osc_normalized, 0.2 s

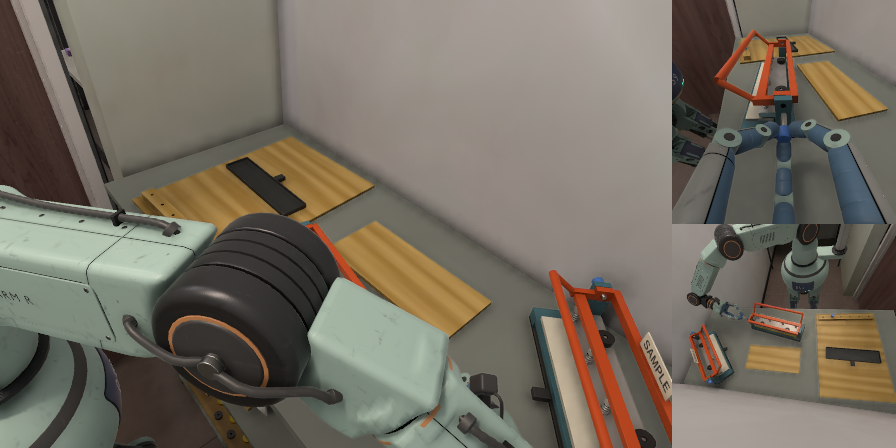R 385 -342 93, 20 90 -38, 80 -38 -47, 13, tips 0 -15 146, 13 7 146, -12 7 146. Base. Camera 97 -504 614, 50 59 -63, 77 -63 3

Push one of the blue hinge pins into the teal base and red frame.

[0.000, 0.009, -0.002, 0.011, -0.010, 0.000, 1.00, 0.000, 0.000, 0.000, 0.000, 0.000, 0.000, 0.000, 0.000, 0.000, 0.000, 0.000, 0.000]
